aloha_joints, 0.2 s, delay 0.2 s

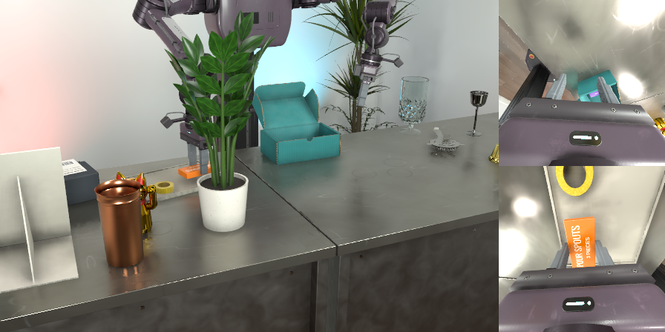R joints 88 42 -118 62 -62 12 10, 570 -372 49, 1 0 -100, -97 -23 -1, 48. L joints 100 57 -110 106 -68 10 17, 465 224 150, 0 -21 -98, 85 -52 11, 60. Torso joints 872. Base. Camera 1971 -788 603, -87 35 -36, 38 92 -1
[1.737, 0.994, -1.926, 1.846, -1.181, 0.168, 0.297, 0.54, 1.543, 0.738, -2.066, 1.085, -1.087, 0.208, 0.178, 0.44, 0.872, 0.000, 0.000, 0.000]

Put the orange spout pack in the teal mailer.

[1.732, 0.993, -1.928, 1.842, -1.176, 0.166, 0.294, 0.54, 1.738, 0.772, -2.080, 1.363, -1.205, 0.195, 0.043, 0.39, 0.875, 0.000, 0.000, 0.000]
